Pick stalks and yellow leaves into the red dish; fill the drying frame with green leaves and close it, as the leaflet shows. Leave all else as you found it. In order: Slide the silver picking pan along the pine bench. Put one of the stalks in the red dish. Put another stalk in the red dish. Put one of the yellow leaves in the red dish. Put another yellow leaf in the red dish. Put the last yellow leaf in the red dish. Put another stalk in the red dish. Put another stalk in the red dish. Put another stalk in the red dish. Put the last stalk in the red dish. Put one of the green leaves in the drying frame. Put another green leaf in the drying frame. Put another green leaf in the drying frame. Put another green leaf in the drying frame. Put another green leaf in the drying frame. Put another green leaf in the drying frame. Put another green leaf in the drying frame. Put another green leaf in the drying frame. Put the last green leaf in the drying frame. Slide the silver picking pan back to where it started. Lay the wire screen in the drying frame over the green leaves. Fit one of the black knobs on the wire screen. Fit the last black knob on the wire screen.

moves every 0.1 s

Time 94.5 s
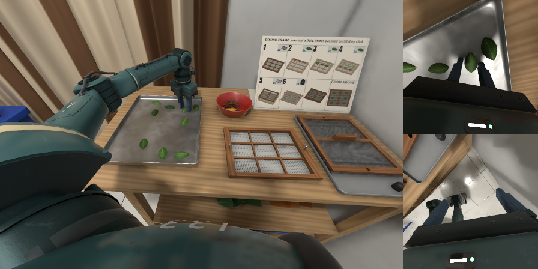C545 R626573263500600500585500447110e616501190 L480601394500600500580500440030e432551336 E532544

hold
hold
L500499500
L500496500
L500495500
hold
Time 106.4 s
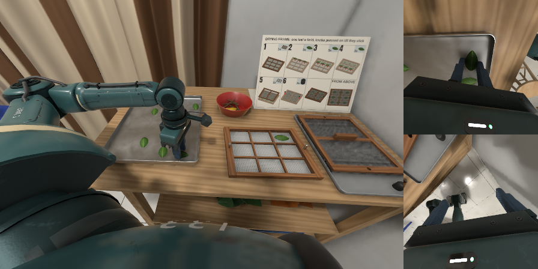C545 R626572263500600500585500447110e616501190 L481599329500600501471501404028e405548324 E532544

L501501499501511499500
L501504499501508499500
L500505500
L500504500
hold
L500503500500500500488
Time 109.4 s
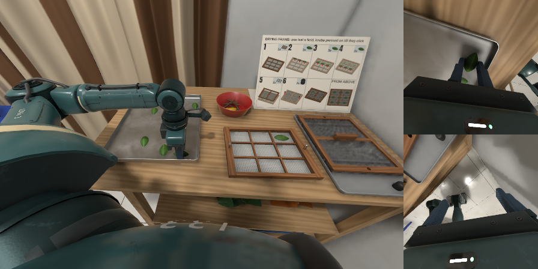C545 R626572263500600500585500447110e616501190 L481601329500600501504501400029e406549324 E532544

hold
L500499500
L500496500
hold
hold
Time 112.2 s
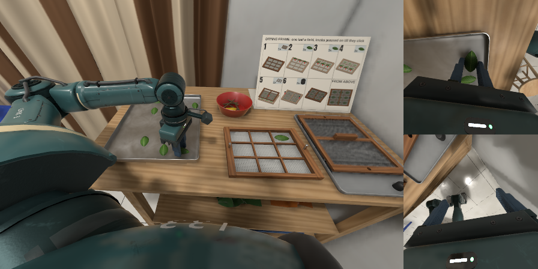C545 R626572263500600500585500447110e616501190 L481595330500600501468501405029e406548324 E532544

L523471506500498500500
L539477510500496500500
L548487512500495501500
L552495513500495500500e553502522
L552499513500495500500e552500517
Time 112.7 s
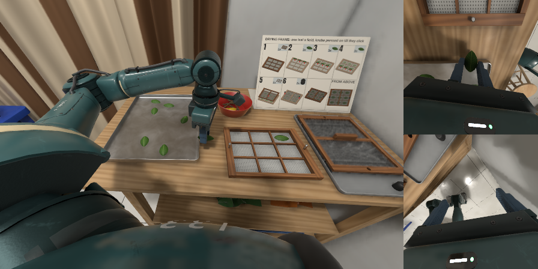C545 R626572263501600500585500447110e616501190 L504587335500600501475501403029e428549335 E532544

L553500513500494500500
L553501513500494500500
L552500514500494499500
L551501514501494499500
L552501514501495500500
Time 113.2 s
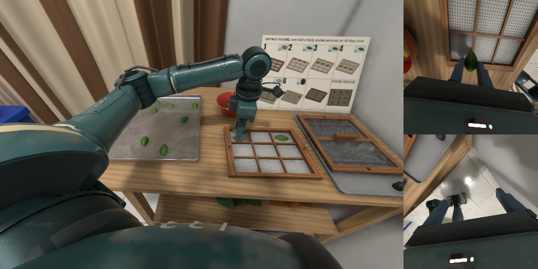C545 R626572263501600500585500447110e616501190 L529587341500600500485500401029e456549339 E532544

L552503514501495500500
L549505513501496499500
L538511510501497499500
L525515507
L512512505
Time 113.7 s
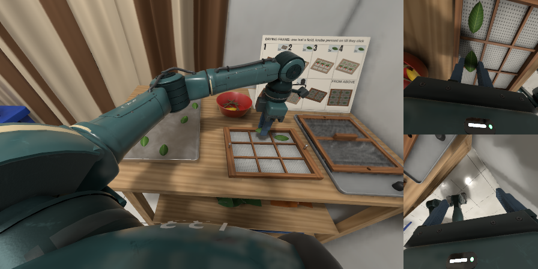C545 R626572263501600500585500447110e616501190 L552591347499600500491500400029e479548335 E532544

hold
hold
hold
L500507500
L501514500
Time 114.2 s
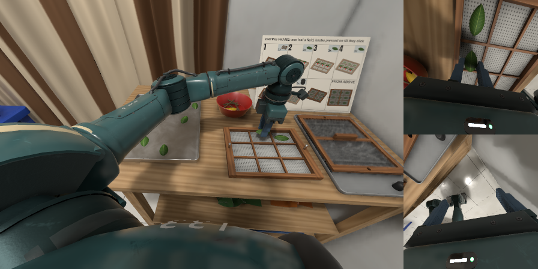C545 R626572263500600500585500447110e616501190 L553594347500600500491500400029e479549334 E532544

L500516501
L500513500
L500509500e498502500
L500505500500500500505e499500500
Le499500500
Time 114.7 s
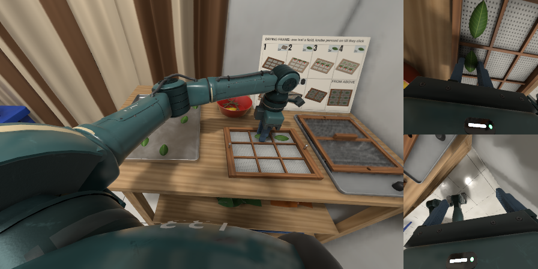C545 R626572263500600500585500447110e616501190 L553600347500600500491500400033e479552334 E532544

L500501500
hold
hold
hold
L498485501500498500500
L493471503500495500500
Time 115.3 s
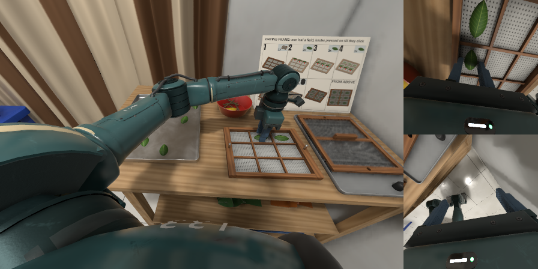C545 R626573263500600500585500447110e616501190 L552598347499600500492500400034e479551334 E532544

L477470509500490499500
L460479515500485500506
L450488519500480500500e455497511
L448495519499477500500e452499508
L448498520499475500500e452501504
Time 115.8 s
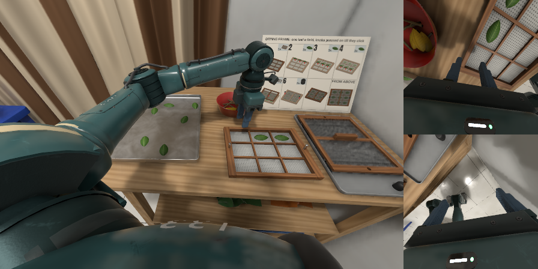C545 R626572263500600500585500447110e616501190 L532587355500600500523500403040e460547339 E532544

L448500520500474501500e455501501
L447501520500473501500e456502498
L448501519499473500500e456502495
L447500520500474500500e457498493
L448500520500475501500
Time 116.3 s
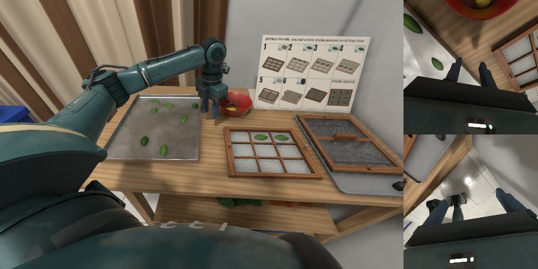C545 R626572263500600500585500447110e616501190 L503587366500600500567500425040e435548337 E532544

L449502520500478501500
L451505519500481500500
L461510515500486500500
L474514509500492500500
L488510505500496500500
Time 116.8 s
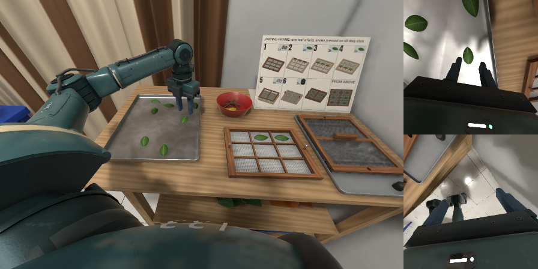C545 R626572263500600500585500447110e616501190 L481591375500600500586500449040e420548332 E532544

hold
L500500500
L500500500
L500502500
L501512499
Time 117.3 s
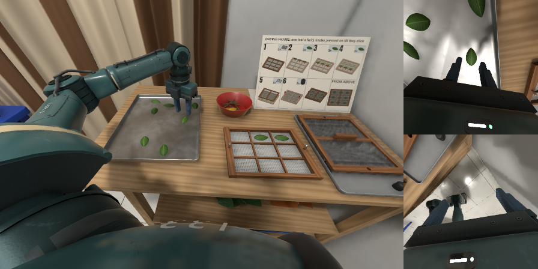C545 R626572263500600500585500447110e616501190 L480593375500600500587500450040e419549332 E532544

L501522498500501500500
L500521498
L499512499
L499507500
L500505500
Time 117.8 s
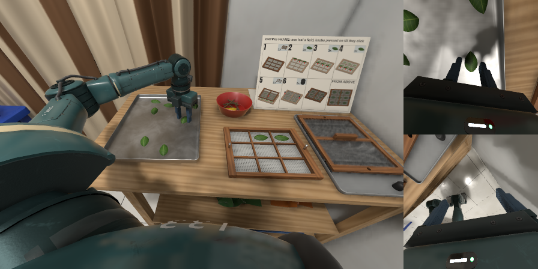C545 R626572263500600500585500447110e616501190 L480601375500600500586500449040e419551331 E532544

hold
hold
hold
L500503500500500501488
hold
hold
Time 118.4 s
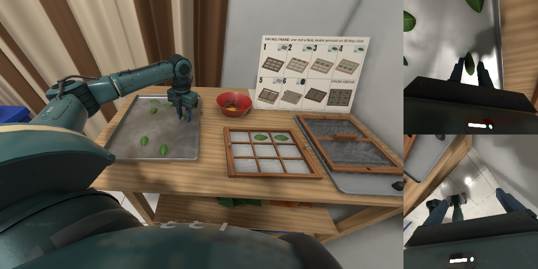C545 R626572263500600500585500447110e616501190 L480601375500600501586500449030e419552331 E532544

hold
L499502500500500500497
L499499500
L499497500
L499496500
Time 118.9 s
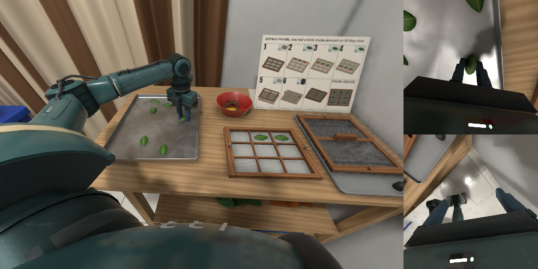C545 R626572263500600500585500447110e616501190 L480600375500600501586500449025e419551331 E532544

hold
hold
L500500501500500500503
hold
L501500500
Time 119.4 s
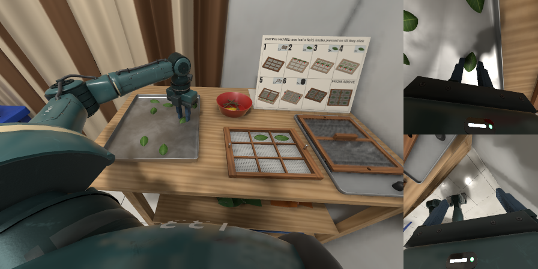C545 R626572263500600500585500447110e616501190 L480600375500600501586500449028e419551331 E532544

L501500499500500500511
L499500499500488500500
L498500499499473500500
L498502500499475500500
L499505500500488500500
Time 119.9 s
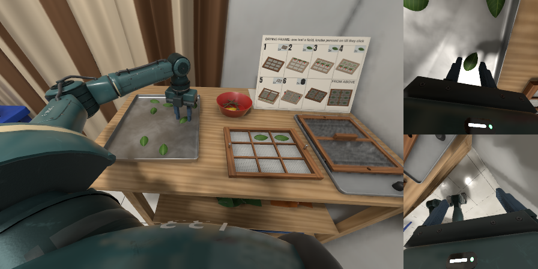C545 R626572263500600500585500447110e616501190 L480600375500600500597500476039e419552331 E532544

L500505500
L500503500500500500488
L500502500
hold
hold
hold
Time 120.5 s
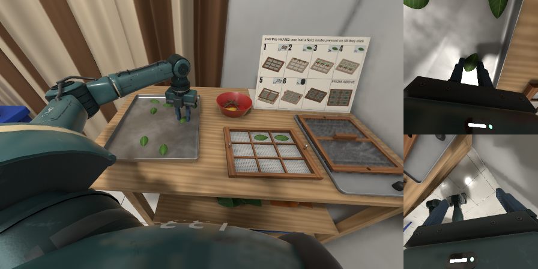C545 R626572263500600500585500447110e616501190 L480601375500600500597500477029e419552331 E532544

L500500500
L500497500
L500496499
hold
hold
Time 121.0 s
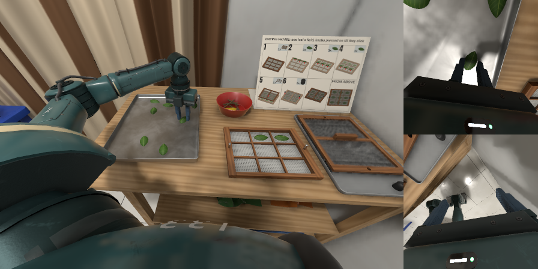C545 R626572263500600500585500447110e616501190 L480599374500600500597500477027e418552331 E532544

hold
hold
L499500501500493500512
L498501501500488500500
L499504501500491500500
L500506500
